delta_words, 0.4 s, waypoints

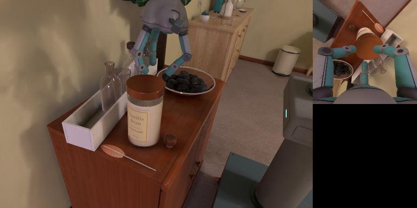R 13 243 538, -10 99 0, -95 -10 30, 57, tips 0 -40 174, 33 19 174, -33 19 174. Camera 522, 4 56 82, 100 -6 0

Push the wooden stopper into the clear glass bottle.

R right 57 down 29 near 19 tipleft 12 close 3t500503499i496498498m504498498
